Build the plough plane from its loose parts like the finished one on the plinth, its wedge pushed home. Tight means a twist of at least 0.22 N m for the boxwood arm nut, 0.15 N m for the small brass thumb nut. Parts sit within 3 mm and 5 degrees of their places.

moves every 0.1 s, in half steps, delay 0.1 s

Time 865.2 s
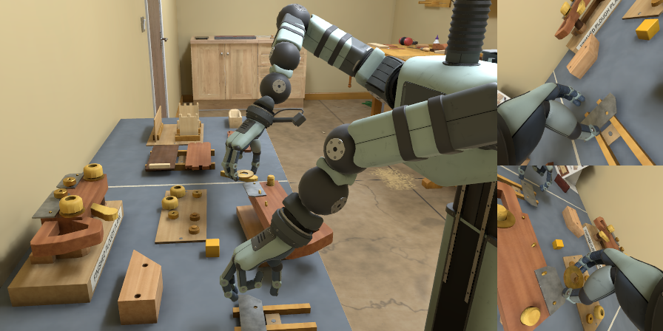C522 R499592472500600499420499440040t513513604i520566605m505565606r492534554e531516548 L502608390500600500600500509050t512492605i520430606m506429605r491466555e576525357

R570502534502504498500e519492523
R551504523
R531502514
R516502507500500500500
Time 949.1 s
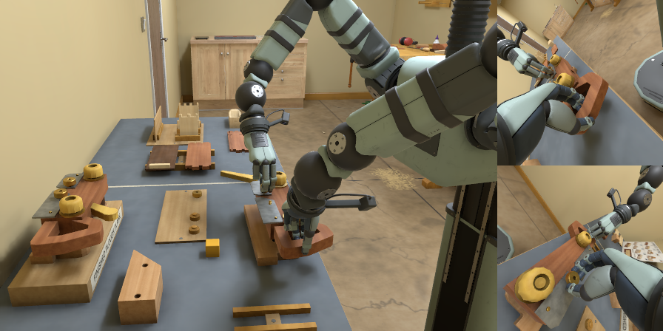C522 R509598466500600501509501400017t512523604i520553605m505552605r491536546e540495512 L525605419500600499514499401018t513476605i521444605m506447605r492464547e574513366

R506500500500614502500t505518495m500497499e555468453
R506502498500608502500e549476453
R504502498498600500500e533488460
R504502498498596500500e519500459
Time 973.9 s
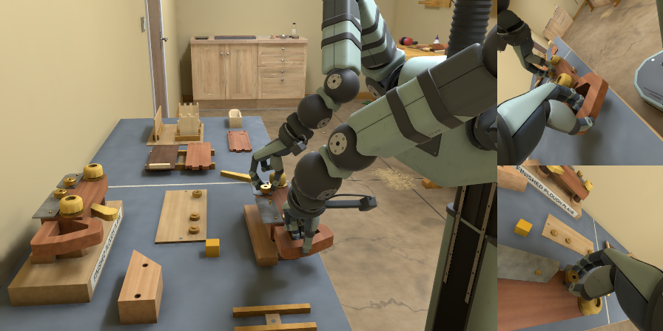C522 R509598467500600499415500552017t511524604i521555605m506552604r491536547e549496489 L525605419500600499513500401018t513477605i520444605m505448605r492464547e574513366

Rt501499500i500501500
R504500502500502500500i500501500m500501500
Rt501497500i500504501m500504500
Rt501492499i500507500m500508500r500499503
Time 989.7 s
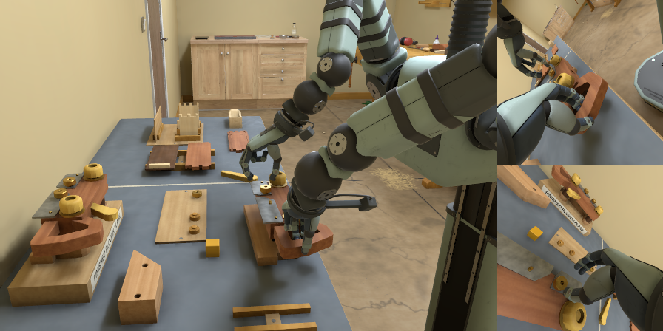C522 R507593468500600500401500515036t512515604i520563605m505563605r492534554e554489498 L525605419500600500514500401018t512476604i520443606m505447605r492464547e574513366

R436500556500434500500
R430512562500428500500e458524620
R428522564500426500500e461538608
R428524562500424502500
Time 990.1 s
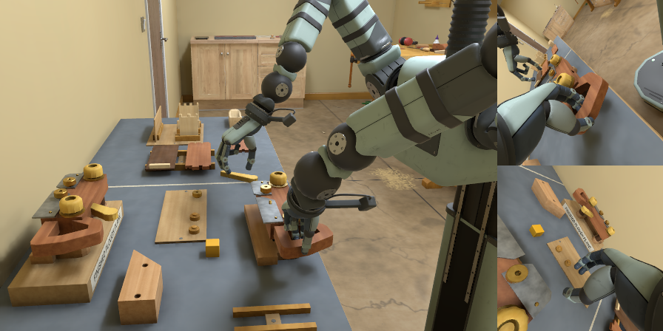C522 R491593481501600500407500463037t512514604i520564605m505564605r492534555e546490523 L524605420500600499514499401018t512477604i520444606m505447605r492464547e574513366

R428532562500422502500 Lt500477492m499510496
R428538560500422502500
R432538556500428502500
R439536550500434502500
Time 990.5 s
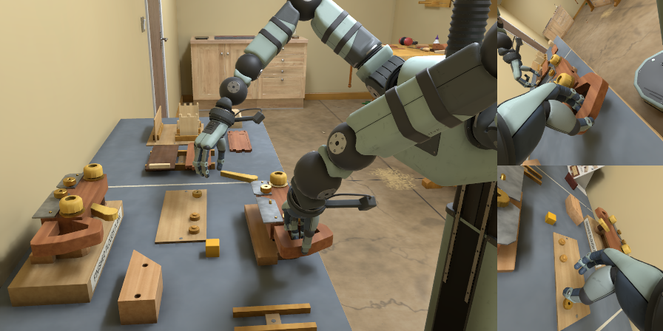C522 R476601494501600500441500419037t512514604i520564605m505564605r492534555e537504541 L525605420500600499514499401018t512477604i520444606m505447605r492464547e574513366

R454532537500450502500
R470526526500466502500
R485516513500482502500
R498508504
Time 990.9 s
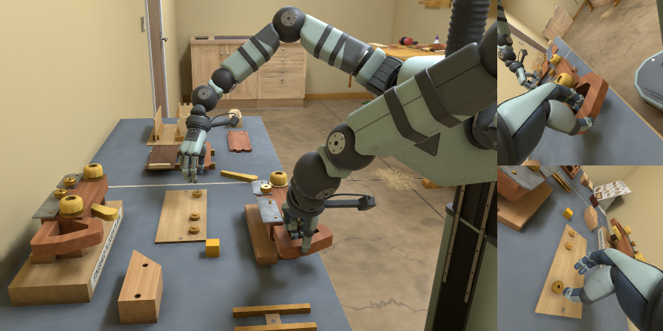C522 R466607502500600500471500404037t512514604i520564605m505564605r492534555e528517543 L524605420500600499513499401018t512476604i520444606m504447605r492464547e574513366

R502502500
R502498500500500500500
hold
hold
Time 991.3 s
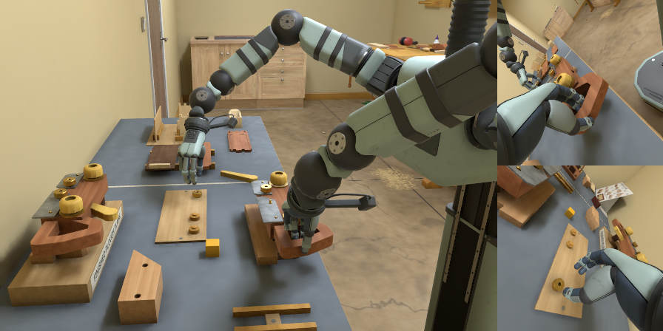C522 R466608502500600500472499404037t512514604i520564605m505564605r492534555e527519543 L525605420500600499513500401018t512476604i520444606m504447605r492464547e574513366

hold
hold
R504498498
R504496496
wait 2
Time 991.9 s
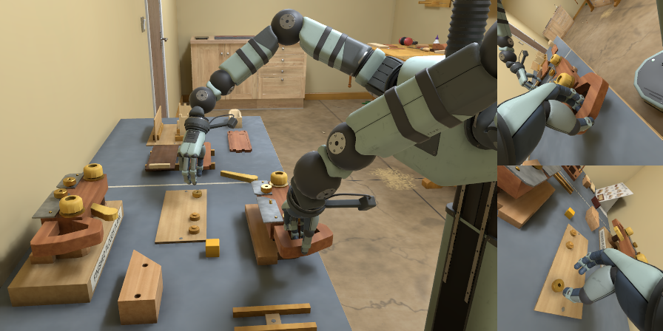C522 R466608502500600499472499404037t512514604i520564605m505564605r492534555e527519543 L525605420500600499513499401018t512476604i520444606m504447605r492464547e574513366

hold
R502506502502502500500
R502516504
R504528506
R503536508
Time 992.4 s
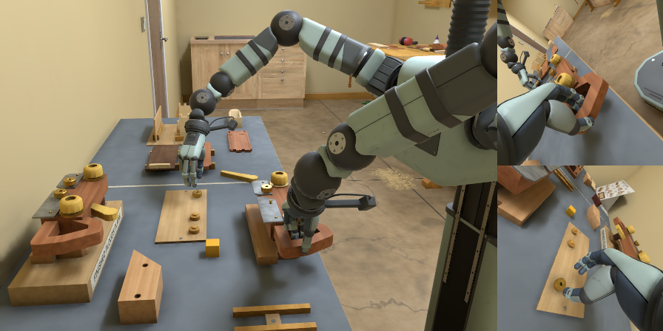C522 R466610502500600500471500404037t512514604i520564605m505564605r492534555e526520542 L525605420500600499513499401018t512476604i520444606m504447605r492464547e574513366

R504536506
R502530502t500502500i500499500m500498500
R502520500t500505500i500495500m500494500
R502512500t500509500i500492500m500491500
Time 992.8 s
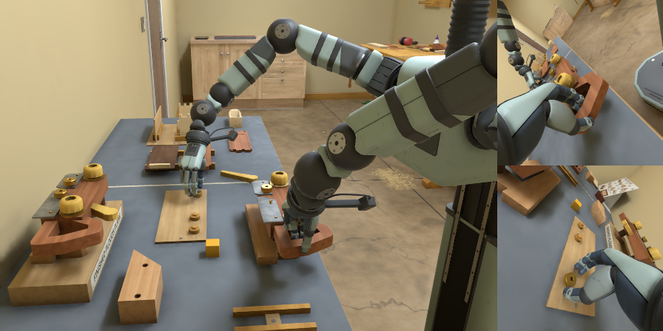C522 R466618504500600500471500404035t512515604i520563605m505563605r492534555e524524542 L525605420500600499513499401018t512476604i520444606m504447605r492464547e574513366

R504506500t500511500i500490500m500490500
Ri500495500m500495500
Rt500498500m500496500
R502500500500498500500t501505498i500498499m500497498r500500499
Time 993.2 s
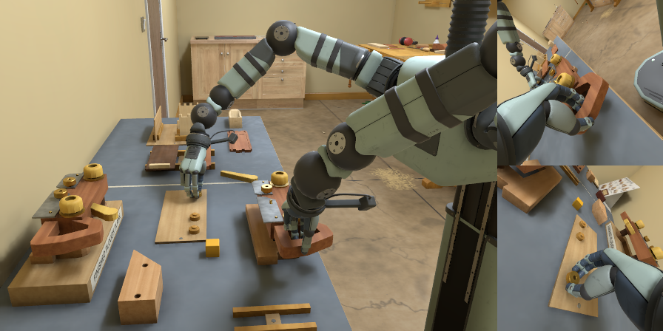C522 R466619504500600500471500404019t512523605i520556606m505554606r492534555e524526542 L525605420500600499513499401018t512476604i520444606m504447605r492464547e574513366

Rt502512496i499494498m500494497r500500498
Rt502518495i499493498m500493497r500500497
Rt502516495i499493498
Ri499492498m500493497r500500498
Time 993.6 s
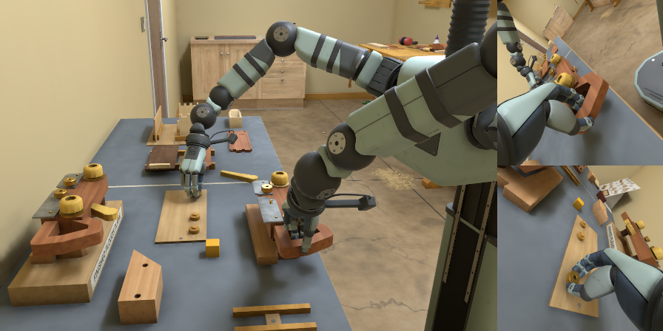C522 R466619504500600500472500404017t513524604i520555605m505553605r492534553e524526542 L525605420500600499513499401018t512476604i520444606m504447605r492464547e574513366

R502496500r500500498
R502488500m500492497r500500498
R504478500
R506464496500496500500t501515496r500500498
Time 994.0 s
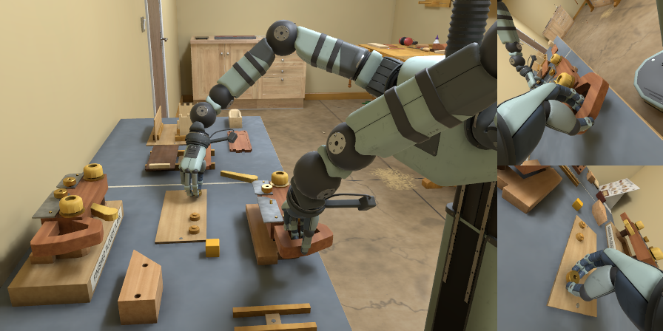C522 R466618504500600500472500404017t513524604i520555605m505553605r492534551e524526542 L524605420500600499513499401018t512476604i520444606m504447605r492464547e574513366

R508450493500490500500
R519444481500476500500
R532444468500458500500r500501498
R545448453500438500500
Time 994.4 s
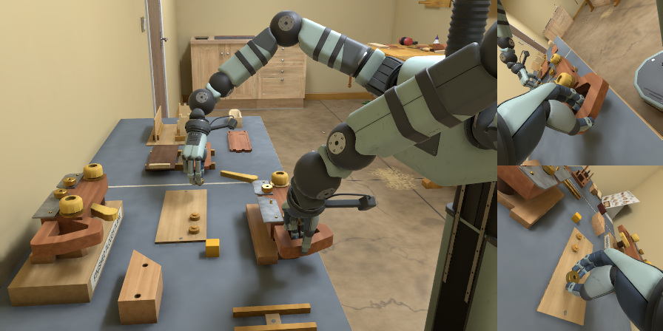C522 R469608501500600500485500401017t513524604i520555605m505553605r492534549e526520541 L525605420500600499513499401018t512476604i520444606m504447605r492464547e574513366

R554452441502424500500
R558456436502418500500
R560458436500416498500m500493497r500501499
R560462436500414498500
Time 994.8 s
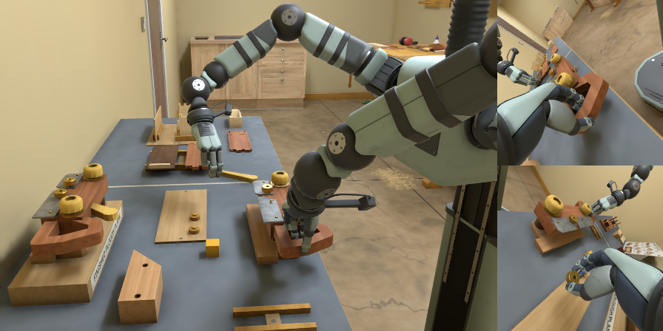C522 R480598488500600501540501408017t513524604i520555605m505553605r492535547e526515532 L525605420500600499513500401018t512476604i520444606m504447605r492464547e574513366

R560468438500414500500
R560474436500416500500
R562480436500416498500
R562486436500414498500
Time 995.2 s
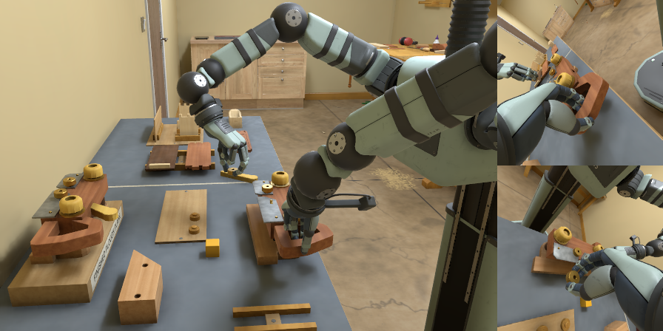C522 R492591474499600501587501451017t513524604i520555605m505553605r492536547e525515518 L525605420500600499513499401018t512476604i520444606m504447605r492464547e574513366

R560492438500416500500
R558496440500420500500
R554500443500424498500
R545508455500438498500e520514431
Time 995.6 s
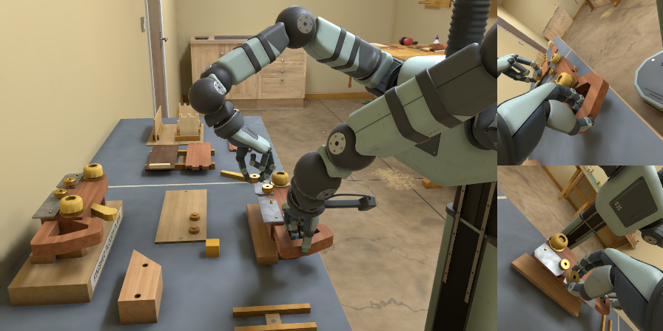C522 R503590462499600501600500504017t513524604i520555605m505553605r492536547e527516500 L525605420500600500513500401018t512476604i520444606m504447605r492464547e574513366

R534514468500454500500e519510445
R523512483500472500500 Lt501478492i498512496
R510510495500486500500
R504506500
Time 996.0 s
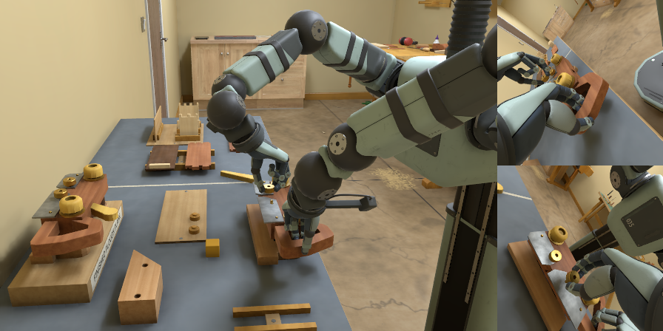C522 R510592453500600501592499540017t513524604i520555605m505553605r492536547e531518488 L525605419500600500513500401018t512476604i520444606m504447605r492464547e574513366

hold
hold
R502498504
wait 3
Rt500516495r500501500
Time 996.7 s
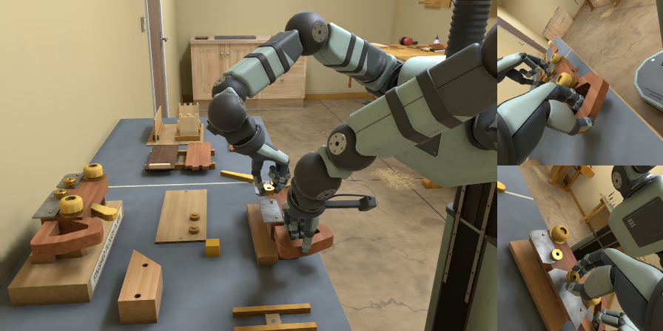C522 R510593453500600501591499542017t513524604i520555605m505553605r492536547e531518487 L525605419500600500513500401018t512476604i519444605m504447605r492464547e574513366

hold
R502500506
hold
hold
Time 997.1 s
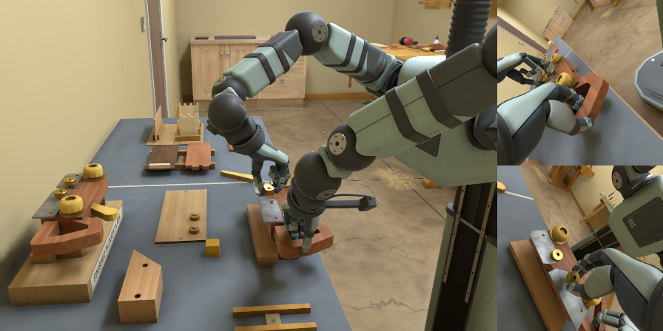C522 R510593453500600501591499542017t512524604i520555605m505553605r492536547e531518487 L525605419500600500513500401018t512476604i519444605m504447605r492464547e574513366

hold
R506502502498500500500
R508506501
R510512499
R512516499
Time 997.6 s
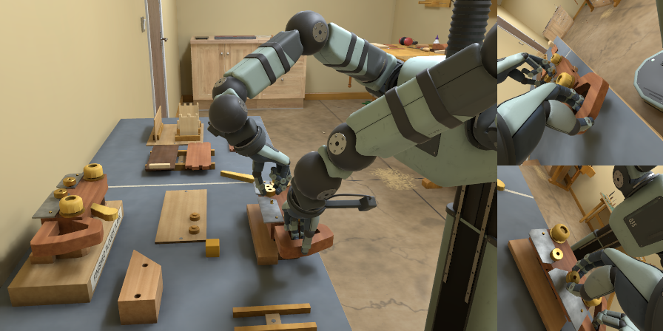C522 R511594453500600500591500542017t512524604i520555605m505553605r492536547e531518486 L525605419500600500513500401018t512476604i519444605m504447605r492464547e574513366

R510516501498500500500
R504512502
R502510502
R504510502t503516495
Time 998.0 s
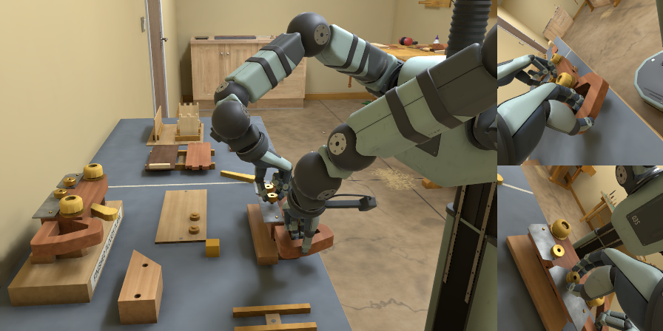C522 R512597452500600499591500541017t511524604i520554605m505553605r492536547e532519485 L525605419500600500513500401018t512476604i519444605m504447605r492464547e574513366

hold
hold
R502504504500546500500
R504502504500592500500
R504500504500610500500
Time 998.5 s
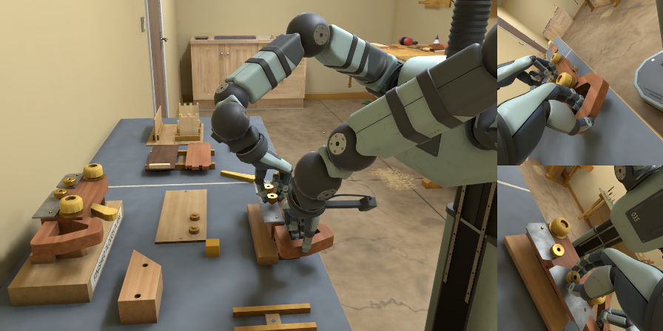C522 R512598452500600499595500530017t512524604i520554605m505553605r492536547e531519487 L525605419500600500513500401018t512476604i519444605m504447605r492464547e574513366

R504498504500612498500 L502498502500500500500
R504498502500612498500
R504500502500612500500
R504500502498612500500 Lt499485496i500508498m501507497
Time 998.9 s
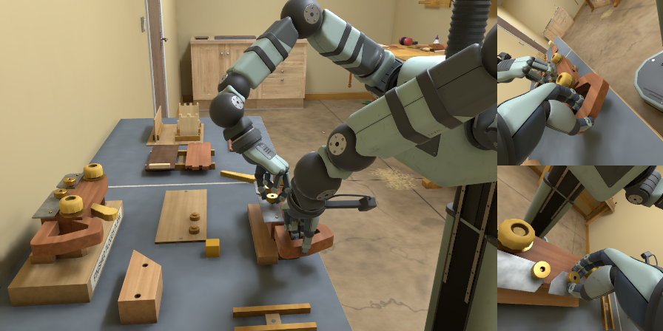C522 R512598452500600500587500451017t511523604i520554605m505553605r492536547e530510501 L525605419500600500513500401018t512476604i519444605m504447605r492464547e574513366

R504498502498612500500
R504500502500612498500t505517495m499494498 Lt499483495
R504500502500612498500 Lt500480493i499510497m499508496
R504500502500612500500 Lt500478492m499509496
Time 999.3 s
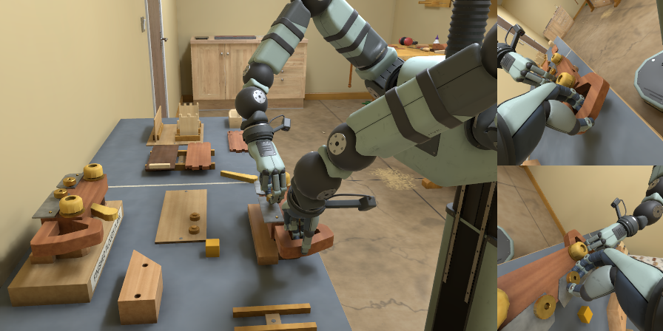C522 R512598453500600500523500403017t511524604i520554605m505553605r492536547e537499511 L525605420500600500514500401019t512477605i520444605m506447605r492464547e574513366

R504500500500612500500 Lt501477492i498511497m499510496
R504500500500610500500e545472457
R504502500500608500500e531488458
R504502500500606500500e513504453
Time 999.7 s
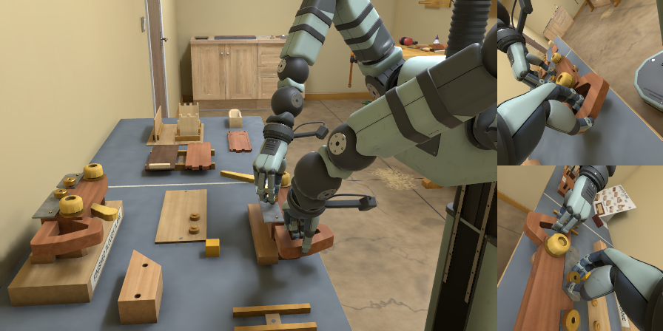C522 R512598453500600500444500417017t512524604i520554605m504553605r492536547e547491507 L525605419500600500514500401018t512477604i519444605m505447605r492464547e574513366

R504502500500602500500e502516442
R502502500498604502500e509524420
R502502500500608502500t503514496e518528409
R502502500500598502500t501507498i499497499m500497499e507536426
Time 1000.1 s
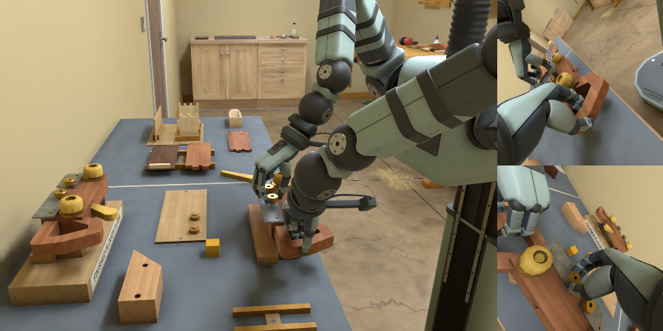C522 R512598453501600500402500479017t512524604i520554605m504553605r492536547e550493495 L525605419500600500513500401018t512477604i519444605m505447605r492464547e574513366

R502502500500578500500t499500500i500501500m500501500e481542455
R502502500498548500500t500499500e475534478
R502500502498522500500i500501500m500501500
R504500502500506500500t501500500i500501500m500501500
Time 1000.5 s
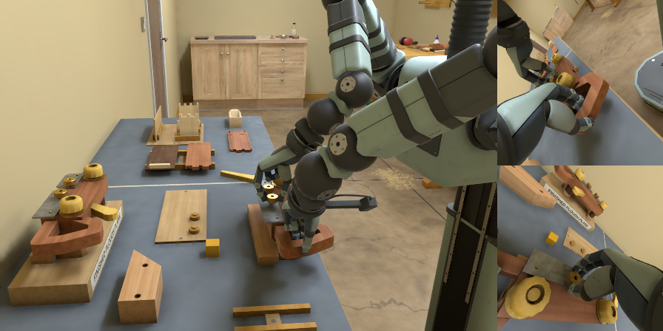C522 R512598452500600499406500534020t511522604i520555605m504554605r492536547e548499485 L525605419500600500513500401018t512476604i519444605m505447605r492464547e574513366

Rt501499500i500502500m500502500
Rt501495500i500506500m500507500r500499501
Rt501494500i500507500m500509500r500499504
Ri500505500m501506500r500499504
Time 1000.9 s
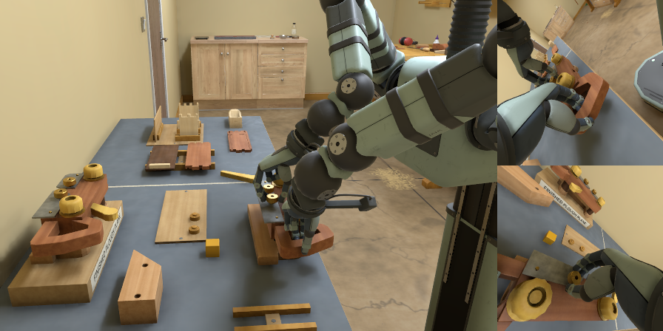C522 R512598452500600499407500536025t512520604i520558605m504558605r492536547e548500484 L525605419500600500513500401018t512476604i519444605m505447605r492464547e574513366

Rm501502500r500499505
Rr500499504
Rr500499504
hold
